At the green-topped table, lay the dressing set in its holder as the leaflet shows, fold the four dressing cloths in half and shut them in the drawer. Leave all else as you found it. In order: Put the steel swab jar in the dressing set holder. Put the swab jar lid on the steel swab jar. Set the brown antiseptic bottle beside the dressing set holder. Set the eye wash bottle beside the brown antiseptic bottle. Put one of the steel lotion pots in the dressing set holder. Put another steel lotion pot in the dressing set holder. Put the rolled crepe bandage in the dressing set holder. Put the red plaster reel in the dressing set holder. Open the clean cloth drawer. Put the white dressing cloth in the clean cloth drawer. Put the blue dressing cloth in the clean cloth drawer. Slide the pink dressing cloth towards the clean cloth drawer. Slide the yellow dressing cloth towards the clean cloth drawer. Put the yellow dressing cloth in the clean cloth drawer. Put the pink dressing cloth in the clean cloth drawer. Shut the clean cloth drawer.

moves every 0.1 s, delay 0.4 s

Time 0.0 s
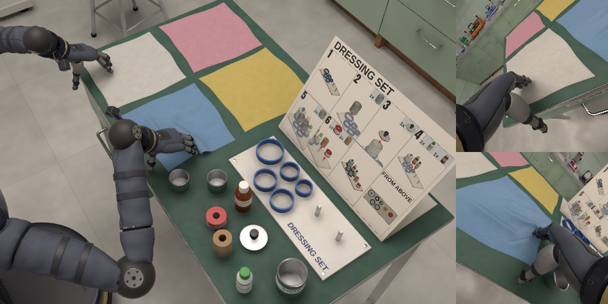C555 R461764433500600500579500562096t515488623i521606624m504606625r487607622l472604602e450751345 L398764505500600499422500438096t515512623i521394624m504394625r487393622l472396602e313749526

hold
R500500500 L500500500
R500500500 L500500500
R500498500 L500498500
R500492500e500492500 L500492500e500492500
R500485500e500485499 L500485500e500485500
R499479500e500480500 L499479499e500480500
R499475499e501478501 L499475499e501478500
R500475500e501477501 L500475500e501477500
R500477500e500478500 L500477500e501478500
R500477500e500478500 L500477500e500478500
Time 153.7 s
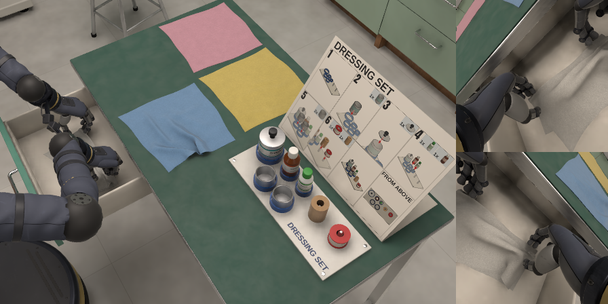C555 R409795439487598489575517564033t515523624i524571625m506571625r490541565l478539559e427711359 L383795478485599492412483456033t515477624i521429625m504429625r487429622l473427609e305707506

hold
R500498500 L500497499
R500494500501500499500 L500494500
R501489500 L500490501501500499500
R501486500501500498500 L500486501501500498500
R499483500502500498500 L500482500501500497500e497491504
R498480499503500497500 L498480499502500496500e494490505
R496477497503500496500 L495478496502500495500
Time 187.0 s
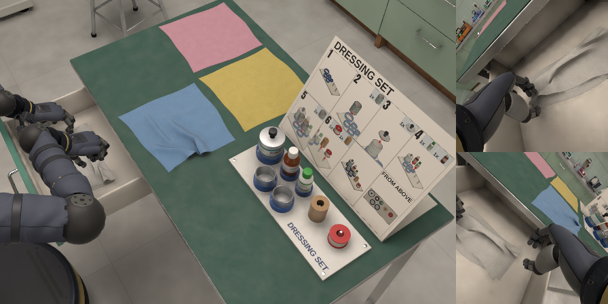C555 R406773437500600500576500565033t515523624i524571625m506571625r490540566l478539559e431704355 L370798477501600500415501448030t515476624i524431626m506430625r490460566l479461560e289713507

L501486500
L501486500
L501487500
L500490499
L500494499
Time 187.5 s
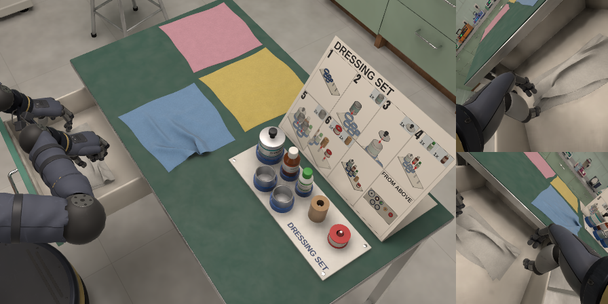C555 R406773437500600500576500565033t515523624i524571625m506571625r490540566l478539559e431704355 L370792477501600500415501448030t515476624i524431626m506430625r490460566l479461560e289710508

L500497500
hold
hold
hold
R500497499 L501495500
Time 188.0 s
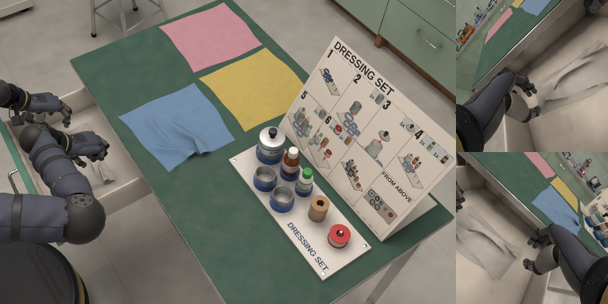C555 R406773437500600500576500565033t515523624i524571625m506571625r490540566l478539559e431704355 L370787477501600500415501448030t515476624i524431626m506430625r490460566l479461560e288708509

R501493499 L502489500500501500500
R502487498500499500500 L503480501500503500500
R503483497 L504473501500504501500e500482506
R504479497500499500500 L505467501500504501500e501478507
R505477497500499500500 L506465501500504500500e501478506
R506477497500498500500 L508464502500504500500e500480505
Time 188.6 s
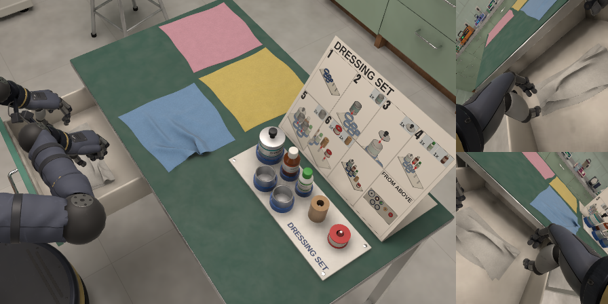C555 R406771436500600500576500565033t515523624i524571625m506571625r490540566l478539559e431703355 L371783478501600500414501449030t515476624i524431626m506430625r490460566l479461560e288707510

R509479498 L511466502500504501500e503483504
R516482499500499500500 L519472501500504501500e511485503
R525486501 L528478501e522488500
R534490502 L536483502e530491497
R538493503 L541487501
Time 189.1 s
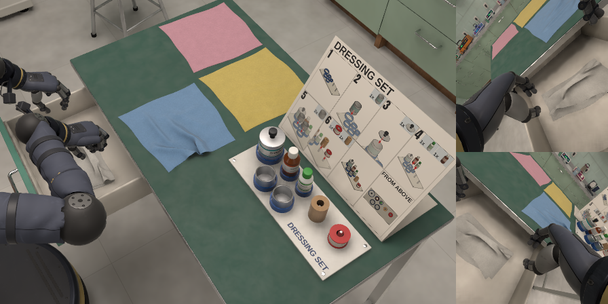C555 R409759435500600500574500567033t515523624i524571625m506571625r490540566l478539559e433696351 L375765479500600500410501455030t515476624i524431626m506430625r490460566l479461560e288696513

R540493504 L544489501
R540494504 L544490501
R540494504 L544490501
R540495504 L544492501e535494487
R540498505 L545495501500501499500
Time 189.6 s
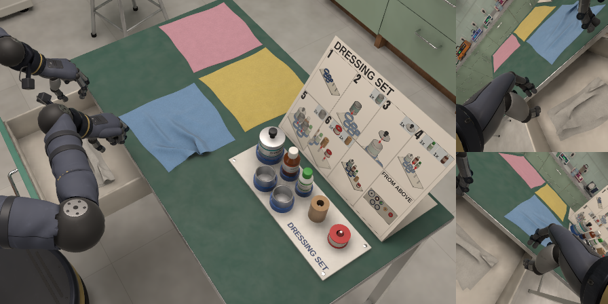C555 R425753436500600500574500567033t515523624i524571625m506571625r490540566l478539559e435690345 L392755479499600500409500458030t515476624i524431626m506430625r490460566l479461560e300690512

R539500506 L545498501
R539501506 L545501501
R539502506501500499500 L544503501
R539503506 L544503500
R537503506 L544503500
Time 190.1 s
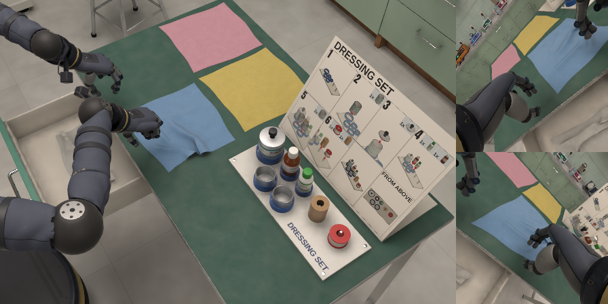C555 R447751439500600500574500567033t515523624i524571625m506571625r490540566l478539559e435687343 L417751480500600500409500459030t515476624i524431626m506430625r490460566l479461560e320689506

R535503505 L541505501
R531505505 L535507501
R522507504 L525508502501499498500
R513508504501500499500 L516509502
R507507502 L508508502
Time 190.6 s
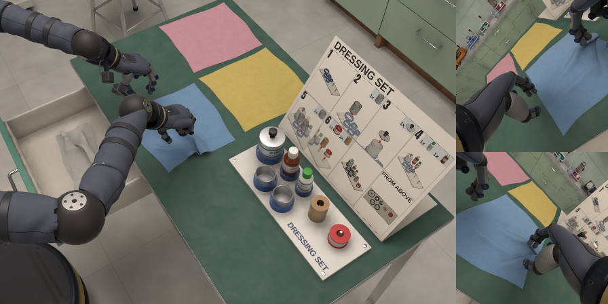C555 R468752443500600500574500568033t515523624i524571625m506571625r490540566l478539559e435687347 L441752481500600499409499459030t515476624i524431626m506430625r490460566l479461560e339691492

R503505501 L503505501
hold
R500501500
hold
hold
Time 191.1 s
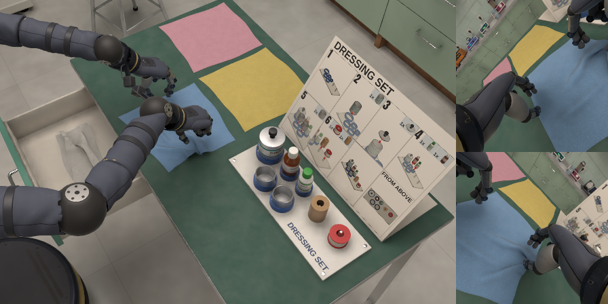C555 R477756445501600501574499568033t515523624i524571625m506571625r490540566l478539559e435689352 L452756482501600500409501458030t515476624i524431626m506430625r490460566l479461560e349694480

Rt500495500i500505500m500505500
R500501500500501500500t500487500i500513500m500513500
R500502500500502500500t500485500i500514500m500514500
R500503499499503500500
R500504499499503500500
R500504499500503500500
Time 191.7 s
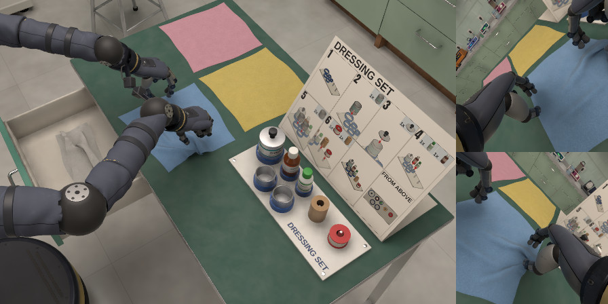C555 R477756445501600501574498567037t515521624i524573625m506573625r490540566l478539559e435690353 L452757482501600500409501458030t515476624i524431626m506430625r490460566l479461560e349695479

R500504499500503500500
R500504499500503501500 L500500500
R500505500
R500506500500502500500
R500507500
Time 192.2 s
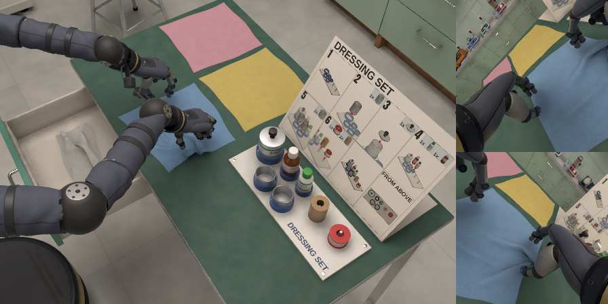C555 R478758444501600501577499563063t515508624i524585625m506585625r490540566l478539559e434691354 L452757482501600500409501458030t515476624i524431626m506430625r490460566l479461560e349695479

R500508500
R500508500
R500508500
R500507500
R499505500
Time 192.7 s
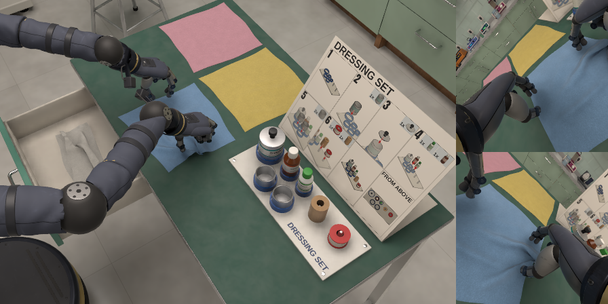C555 R478762444500600500579499561063t515508624i524585625m506585625r490540566l478539559e434692355 L452757482501600500409501458030t515476624i524431626m506430625r490460566l479461560e349695479

hold
hold
R500502500m500501500
hold
Rt501497500i500504500m500504500
Rt501487500i500512500m501514500
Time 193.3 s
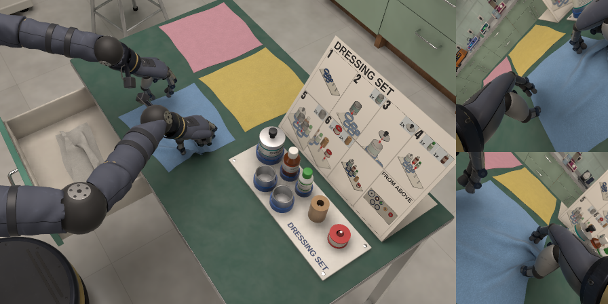C555 R478765444500600500580499561063t515508624i524585625m506586625r490540566l478539559e434694355 L452757482501600500409501458030t515476624i524431626m506430625r490460566l479461560e349695479

Rt501478498i500518500m501524500
Rt501477497m500524499
Rt501484495m500520498
Rt500498500m500512498
Rt499505502
Rm499502499
Ri500502499m499499499
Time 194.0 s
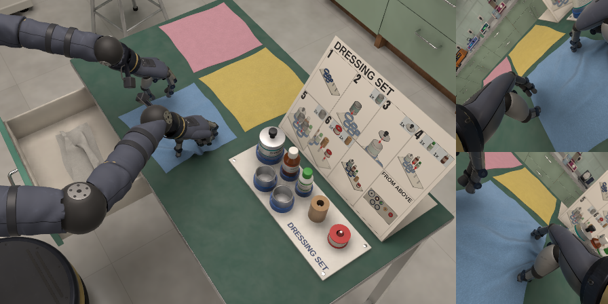C555 R478765444501600501580499561096t515489623i524603625m507604626r490540566l478539559e433694355 L451756482501600500409501458030t515476624i524431626m506430625r490460566l479461560e349695479

Ri500501500m499496501
Rt500506502i500498501m500491502r500500499l501501499
Rt500510503i500496501m500489502r500500497l501500497
Rm500490501
Rm500493501r500500497l501500497
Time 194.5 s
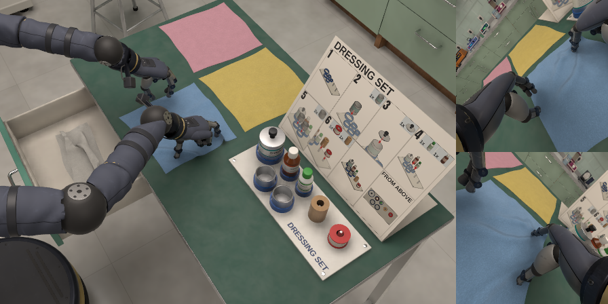C555 R478765444501600501579499561096t515488623i524603625m506614624r490540566l478539559e433694355 L452757482501600500409501458030t515476624i524431626m506430625r490460566l479461560e349695479

Rt500504501r500500497l501500497
Rt500501500m500499500r500500497
Ri500502499r500501498l500501499
Rt500499500i500503499m500501500
R499501500m500501500r499501501l499501501
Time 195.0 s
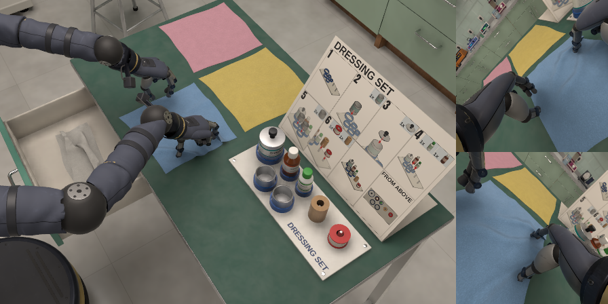C555 R478765444501600501579499561090t515494625i523597627m506602625r490540563l479539556e434694355 L452756482501600500409501458030t515476624i524431626m506430625r490460566l479461560e349695479

R499498499l500500502
R500494499t500499500r500500502l500500502
R500489500r500500502l500499502
R500487500t500496499i501508498m500502500r500500502l500500502
R500488500r500500502
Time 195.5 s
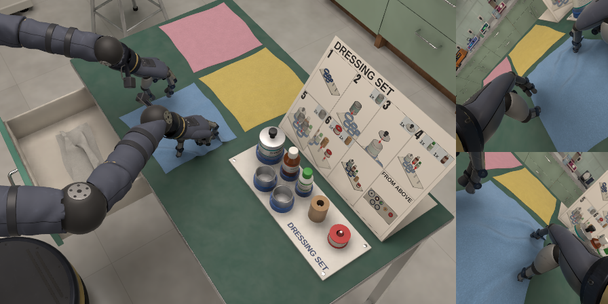C555 R478765444501600501579499561091t515494625i523597627m506602626r490541561l479540555e434694355 L452757482501600500409501458030t515476624i524431626m506430625r490460566l479461560e349695479

R500491501r500500502l500500502
Ri500503499r500500502
R499499500
Rl501500501
hold
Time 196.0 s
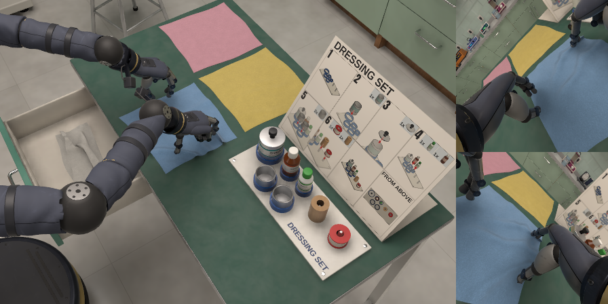C555 R478759444500600501579499561096t515490624i524602625m506604626r490540564l478540558e434691354 L452757482501600500409501458030t515476624i524431626m506430625r490460566l479461560e349695479

Rt500507501i500496500m500496500
R501500500500499500500t500514501i500489500m500489500
Rt500514501m500489500 L500501500
R500501500500499500500t500511500m500489500 L500502500
R500501500500498500500t500510500i500493499m500488500 L499502500500499500500
R500501500500498500500t500511500i500489500m500488500 L499502499
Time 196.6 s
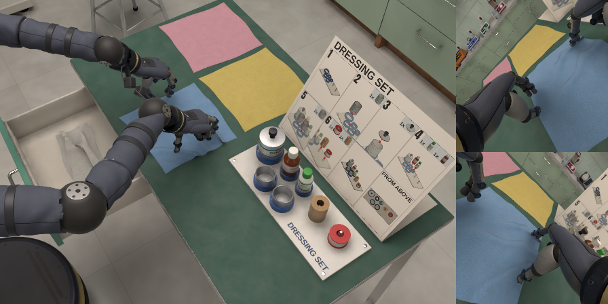C555 R478759444500600500579499561093t515493624i523600626m506602626r490540566l479539560e434691354 L452757482501600500409501458030t515476624i524431626m506430625r490460566l479461560e349695479

R500500500500498500500t500511500i500488500m500488500 Le501497500
R500500500t500510500i500488500m500488500 L500502499500499500500
R501500500500498500500t500509500i500488500m500488500 L500501500
Rt500508500i500493500m500494500 L499502500
R500501501500498500500t500503500i500495500m500496500 L499501500500499500500
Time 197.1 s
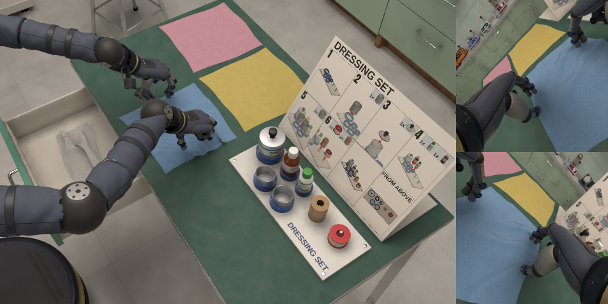C555 R478759444500600500578499563056t515512625i523584625m506583626r490540566l479539560e434691354 L451758482501600500410501457030t515476624i524431626m506430625r490460566l479461560e349695479

R500501501t500500499i500499500 L500502499
R501501500500498500500t500504499i500496500m500496499r500500499l500500499 L500502499
Rt500501500i500499500m500499500r500499500l500499500 L499502499500499500500
R501500500500498500500t500505499i500498499m500498499r500500499l500500499
Rt500500501i500501500m500501500r500500501l500500501 L500501500
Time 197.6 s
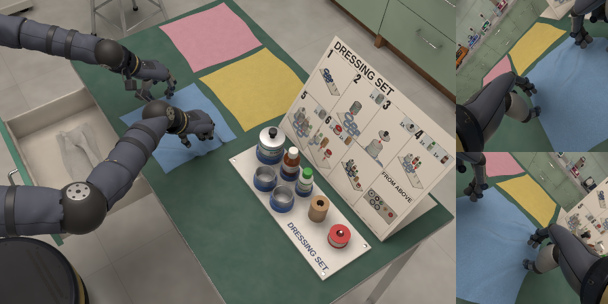C555 R478760444500600500575500566033t515523625i523571625m506570626r490540566l479539560e434691354 L451758482501600500410501456030t515476624i524431626m506430625r490460566l479461560e350695479

R500501500500498500500 L500502500500499500500
R500501500t500498500i500501500 L500502499
R501501500500498500500 L499502499
L499502500500499500500
R500500501501498500500 L499502500
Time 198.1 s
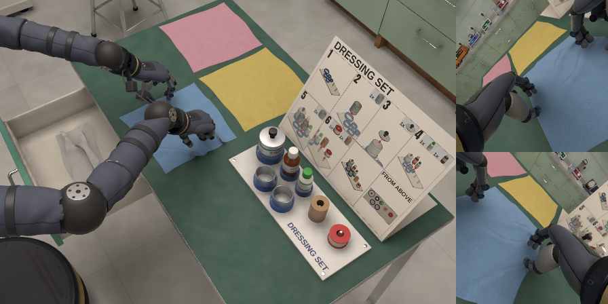C555 R479760444500600500573500568028t515525624i523569625m506568625r490540566l479539559e434691354 L451759482501600500411501455030t515476624i524431626m506430625r490460566l479461560e350695479

L500501499500499500500
R501500499500499499500 L500501499
R501500499500498499500 L500502500500499500500
R501501500500498500500 L499502500
hold
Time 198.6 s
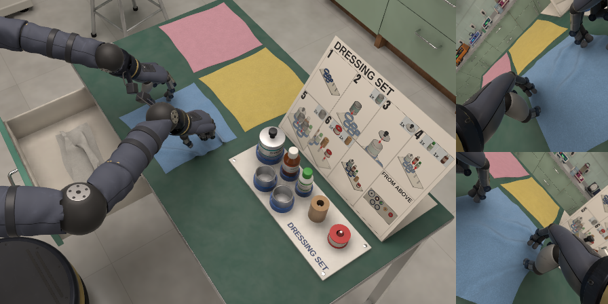C555 R479760445500600501571499571030t515524624i523570625m506569625r490540566l479539560e434692354 L451761482501600500412501453030t515476624i524431626m506430625r490460566l479461560e350696478

R500500501500499500500 L500501500
hold
hold
hold
R499501500 L499501501
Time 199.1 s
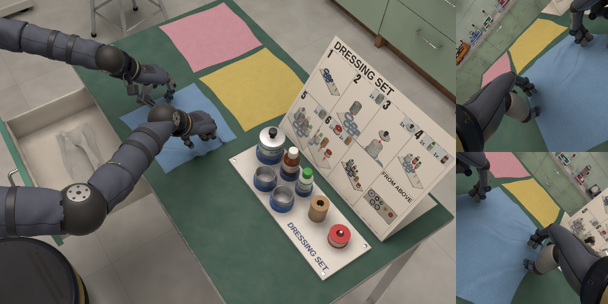C555 R480761445501600501569499572030t515524624i523570625m506569625r490540566l479539560e434692354 L451761481501600500412501452030t515476624i524431626m506430625r490460566l479461560e350696478

R499503500 L499502501
R500506500 L500504500
R500507500 L500505499
R500508499 L500506500
R500507499 L500506500
R500506500 L500505500
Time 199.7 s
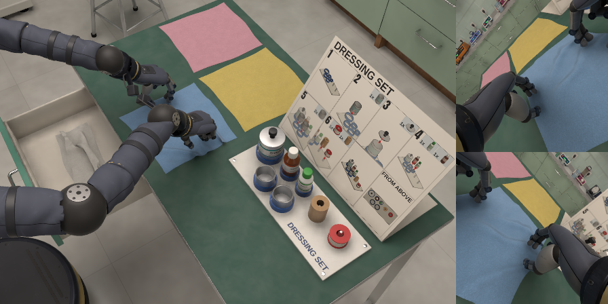C555 R479761445501600501569499573030t515524624i523570625m506569625r490540566l479539560e434692354 L451762481501600500412501452030t515476624i524431626m506430625r490460566l479461560e350697478

R500504500 L500504500
R500503500
Rt500503500m500499500r500500499l500500499
Rt501507499i500498500m500497499r500500497l500500497
Rl501500497
